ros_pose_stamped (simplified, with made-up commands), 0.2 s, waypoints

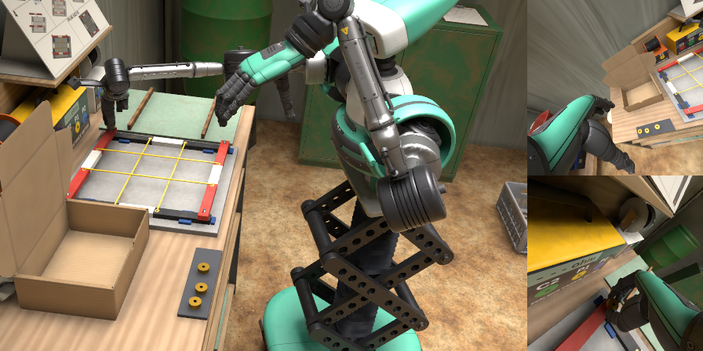R 700 -278 923, 0 -1 -100, 14 -99 1, 17, tips 15 31 124, 24 61 125, 6 63 125, -10 42 56, -22 42 51. L 413 323 1268, 0 0 -100, -100 0 0, 96, tips 15 12 123, 21 -106 124, 4 -106 125, -13 -107 122, -28 -104 102. Base. Camera 589 1151 1701, -20 -81 -55, -98 18 9
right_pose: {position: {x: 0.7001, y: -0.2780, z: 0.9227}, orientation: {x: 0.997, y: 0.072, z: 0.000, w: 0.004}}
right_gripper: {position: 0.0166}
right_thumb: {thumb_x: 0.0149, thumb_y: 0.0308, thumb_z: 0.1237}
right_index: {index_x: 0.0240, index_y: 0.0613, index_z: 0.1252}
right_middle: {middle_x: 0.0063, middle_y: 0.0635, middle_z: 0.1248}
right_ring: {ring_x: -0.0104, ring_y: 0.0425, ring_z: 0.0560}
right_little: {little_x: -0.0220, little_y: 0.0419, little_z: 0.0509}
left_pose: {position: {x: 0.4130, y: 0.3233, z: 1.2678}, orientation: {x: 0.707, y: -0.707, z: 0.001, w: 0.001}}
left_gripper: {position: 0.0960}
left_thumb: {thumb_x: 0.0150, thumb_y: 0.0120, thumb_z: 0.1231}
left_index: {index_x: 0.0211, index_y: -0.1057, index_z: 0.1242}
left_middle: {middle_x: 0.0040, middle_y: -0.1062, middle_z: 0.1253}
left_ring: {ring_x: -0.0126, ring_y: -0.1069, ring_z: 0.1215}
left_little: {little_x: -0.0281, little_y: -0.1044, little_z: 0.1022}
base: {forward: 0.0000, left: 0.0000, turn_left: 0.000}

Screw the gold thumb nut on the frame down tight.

right_pose: {position: {x: 0.6999, y: -0.2779, z: 0.9232}, orientation: {x: 0.996, y: 0.084, z: 0.000, w: 0.004}}
right_gripper: {position: 0.0032}
right_thumb: {thumb_x: 0.0149, thumb_y: 0.0313, thumb_z: 0.1237}
right_ring: {ring_x: -0.0106, ring_y: 0.0427, ring_z: 0.0558}
right_little: {little_x: -0.0215, little_y: 0.0416, little_z: 0.0514}
left_pose: {position: {x: 0.4127, y: 0.3233, z: 1.2679}, orientation: {x: 0.707, y: -0.707, z: 0.002, w: 0.001}}
base: {forward: 0.0001, left: -0.0001, turn_left: 0.000}
